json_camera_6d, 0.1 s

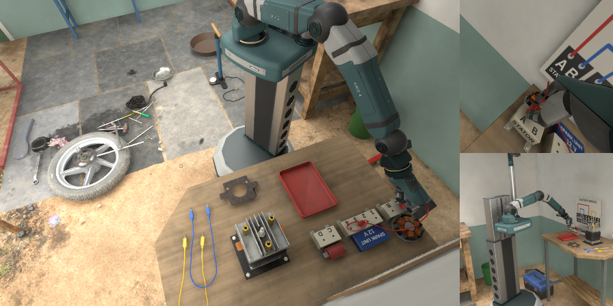R 533 161 786, 16 61 78, 49 64 -60, 0, tips 15 38 124, 17 56 126, 7 45 63. Base. Camera 1631, -5 -57 -82
{"arm": {"position": [0.533, 0.161, 0.786], "rotation": [0.860, -0.472, 0.194, 0.485, 0.639, -0.596], "gripper": 0.000, "thumb": [0.015, 0.038, 0.124], "index": [0.017, 0.056, 0.126], "middle": [0.007, 0.045, 0.063]}, "base": [0.000, 0.000, 0.000]}

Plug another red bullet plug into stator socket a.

{"arm": {"position": [0.533, 0.160, 0.785], "rotation": [0.860, -0.471, 0.196, 0.486, 0.643, -0.592], "gripper": 0.000, "thumb": [0.019, 0.066, 0.110], "index": [0.022, 0.026, 0.110], "middle": [0.007, 0.045, 0.064]}, "base": [0.000, 0.000, 0.000]}
